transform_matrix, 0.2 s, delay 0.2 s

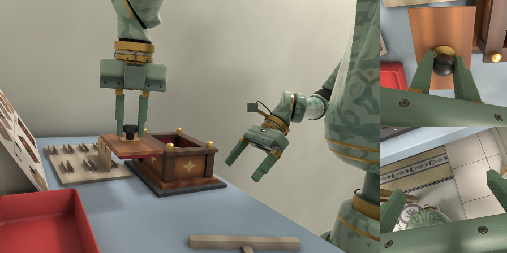R 315 76 10, 37 52 -77, 81 -59 -1, 110. L 443 360 123, 1 -1 -100, -71 -70 0, 26. Base. Camera 100 756 231, 48 -86 -18, -86 -50 9
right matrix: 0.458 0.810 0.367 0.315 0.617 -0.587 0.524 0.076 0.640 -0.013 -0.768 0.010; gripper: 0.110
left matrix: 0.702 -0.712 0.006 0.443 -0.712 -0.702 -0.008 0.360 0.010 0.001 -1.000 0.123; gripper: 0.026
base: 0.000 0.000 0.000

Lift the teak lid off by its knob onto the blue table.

right matrix: 0.458 0.810 0.367 0.315 0.617 -0.587 0.524 0.076 0.640 -0.013 -0.769 0.010
left matrix: 0.703 -0.711 0.005 0.433 -0.711 -0.703 -0.005 0.375 0.007 0.000 -1.000 0.045; gripper: 0.020
